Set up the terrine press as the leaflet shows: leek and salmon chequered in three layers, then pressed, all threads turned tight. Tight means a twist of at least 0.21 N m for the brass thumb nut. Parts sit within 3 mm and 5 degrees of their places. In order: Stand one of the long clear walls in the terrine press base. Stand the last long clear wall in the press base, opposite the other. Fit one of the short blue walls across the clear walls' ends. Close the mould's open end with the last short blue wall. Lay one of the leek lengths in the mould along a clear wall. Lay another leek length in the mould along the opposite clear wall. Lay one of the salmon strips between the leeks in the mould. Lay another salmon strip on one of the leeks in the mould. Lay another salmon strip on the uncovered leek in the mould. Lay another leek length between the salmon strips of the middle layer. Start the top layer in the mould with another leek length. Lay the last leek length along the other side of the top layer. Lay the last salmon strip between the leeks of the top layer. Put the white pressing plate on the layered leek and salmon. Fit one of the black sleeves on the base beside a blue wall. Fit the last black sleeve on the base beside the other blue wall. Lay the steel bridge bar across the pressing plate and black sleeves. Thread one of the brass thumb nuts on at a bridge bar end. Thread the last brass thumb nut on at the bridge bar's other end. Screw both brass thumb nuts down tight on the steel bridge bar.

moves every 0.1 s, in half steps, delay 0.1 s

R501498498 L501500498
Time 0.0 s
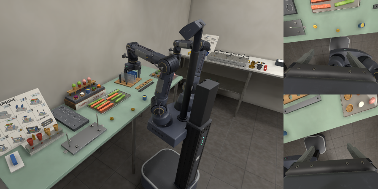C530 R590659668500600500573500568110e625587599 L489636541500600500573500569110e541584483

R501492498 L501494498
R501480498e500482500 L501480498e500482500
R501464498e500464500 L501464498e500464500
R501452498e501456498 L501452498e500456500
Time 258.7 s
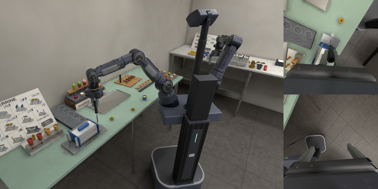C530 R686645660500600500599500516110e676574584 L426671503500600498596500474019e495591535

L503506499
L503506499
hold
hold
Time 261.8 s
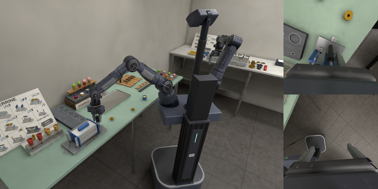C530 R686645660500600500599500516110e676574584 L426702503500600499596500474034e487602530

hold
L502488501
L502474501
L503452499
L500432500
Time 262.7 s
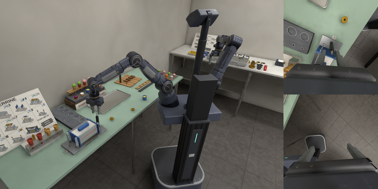C530 R686645660500600500599500516110e676574584 L424682506499600499596500474034e491595535

L452508562
L459522554
L473520537
L485514520
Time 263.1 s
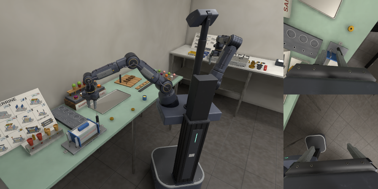C530 R686645660500600500599500516110e676574584 L414684519501600499596499473042e485600538

L493508508
hold
hold
hold
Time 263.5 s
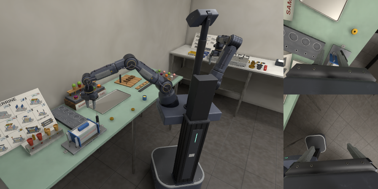C530 R686645660500600500599500516110e676574584 L413686521500600499596500474042e484601538

L502498501
B500500499
B503500491
B507500476
B512499460
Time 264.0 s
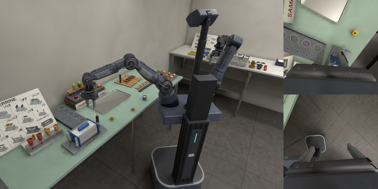C530 R689644658500600500599500512110e677574582 L412686528500600500595500470042e484601543

B516498448
B518498440
B519499434
B519499434
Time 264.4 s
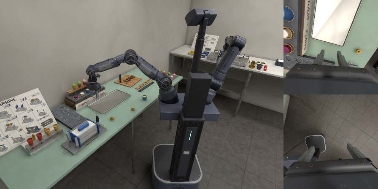C530 R707645649500600500600500494110e682574576 L411686571500600499589500454042e485601572

B518498439
B515498448
B511499461
B507500476
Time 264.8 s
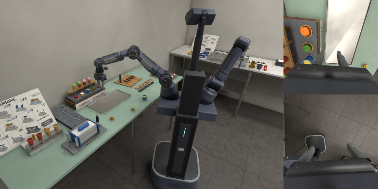C530 R722645637500600500598500478110e685574569 L417686608500600499580500440042e489601597

B503500489
B504501486
B508503473
B513505456
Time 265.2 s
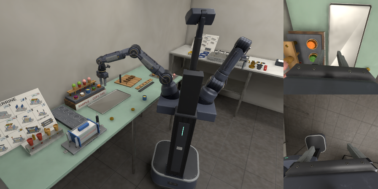C530 R725644633500600500597500474110e685574568 L419686616500600499577500437042e491601602

B516505445
B519506437
B520506433
B519506436
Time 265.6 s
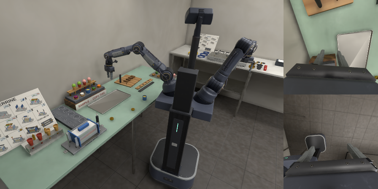C530 R736645617500600500590500455110e683574560 L432686662500600499563500423042e501601634

B517505442
B514504451
B509503467
B504502484
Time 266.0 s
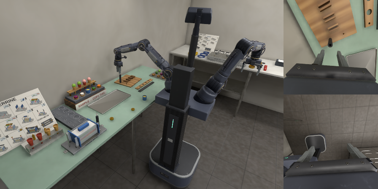C530 R742645604500600500582500443110e682574554 L448686692500600499551499414042e511601654

hold
hold
hold
hold
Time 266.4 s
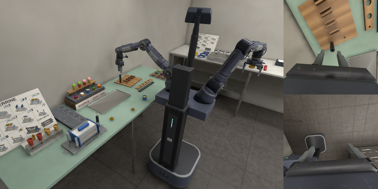C530 R741645602500600500582500442110e681574554 L449686693500600499551500414042e512601655

L501498498
hold
hold
hold
